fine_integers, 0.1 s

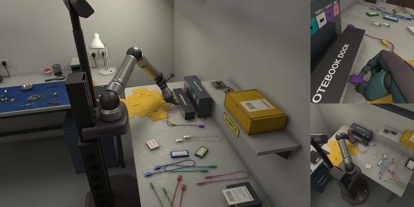R 521 288 891, 47 -6 -88, -7 -100 2, 5, tips 14 33 124, 15 61 125, 6 45 63, -10 43 56, -22 42 51. Base. Camera 151 -1165 1819, 13 84 -53, 98 -17 -4
52061,28757,89083,30077,-1030,7491,528,1427,3281,12357,1539,6094,12542,612,4524,6266,-1010,4278,5587,-2225,4176,5080,0,0,0

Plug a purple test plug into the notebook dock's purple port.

52480,28721,89111,30209,-1006,7128,0,2120,6290,11025,2246,2862,10938,604,4483,6313,-1019,4292,5571,-2192,4178,5072,8,-2,0
